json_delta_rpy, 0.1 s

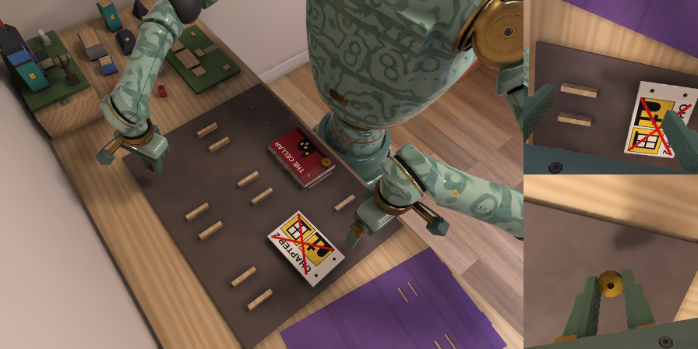R 604 -180 75, 1 0 -100, 36 -93 1, 23. L 363 280 136, 0 -1 -100, 99 -11 0, 110. Base. Camera 717 342 823, -34 -38 -86, -74 67 0

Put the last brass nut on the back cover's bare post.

{"right": {"position": {"x": -16.9, "y": 15.6, "z": 0.3}, "rotation": {"roll": 0.2, "pitch": 0.1, "yaw": 6.4}, "grip": 0.12}}
